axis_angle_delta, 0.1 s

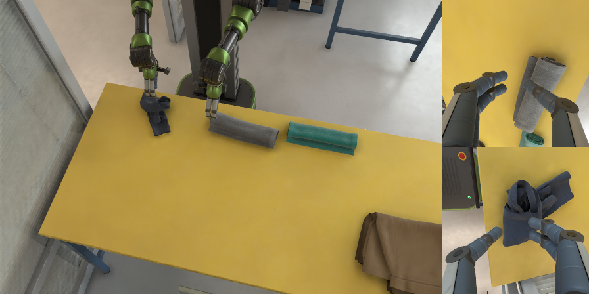R 377 -125 882, 24 3 -97, 96 13 24, 40, tips 0 -30 145, 12 28 147, -12 28 146. L 466 161 942, 37 0 -93, -93 0 -37, 26, tips 0 22 146, 12 -20 147, -12 -21 147. Base. Camera 1323 444 2328, -45 -14 -88, -24 97 -3

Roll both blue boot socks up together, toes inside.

right position: 0.0 0.0 -0.6; rotation: -0.09 0.61 -0.79 1.9; gripper: 4.0; thumb: 0.0 0.0 0.0; index: 0.0 0.0 0.0; middle: 0.0 0.0 0.0
left position: -0.1 0.0 0.0; gripper: 2.6; thumb: 0.0 0.0 0.0; index: 0.0 0.0 0.0; middle: 0.0 0.0 0.0
base: 0.0 0.0 0.0
